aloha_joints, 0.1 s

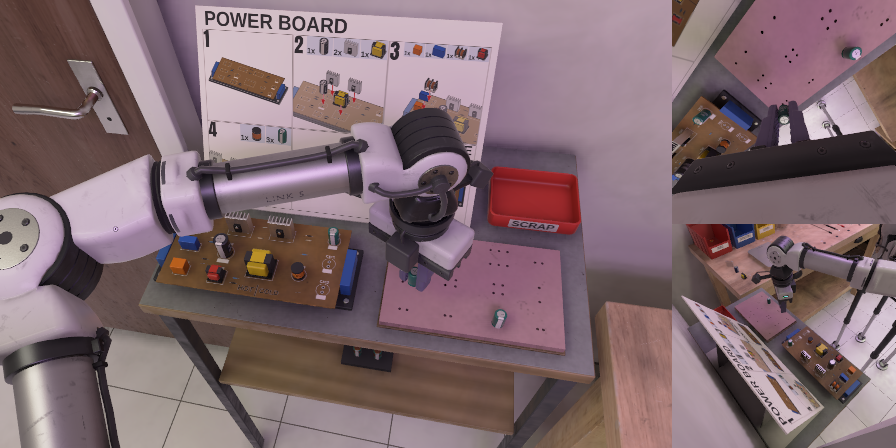R joints -58 104 86 108 -105 -89 -40, 713 20 84, 0 -1 -100, -18 -98 1, 15. Torso joints 612. Camera 376 -95 675, 49 33 -80, 49 -87 -6
[-1.008, 1.813, 1.500, 1.878, -1.824, -1.556, -0.700, 0.13, 0.612]

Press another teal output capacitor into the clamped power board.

[-1.048, 1.799, 1.484, 1.875, -1.817, -1.577, -0.500, 0.07, 0.611]
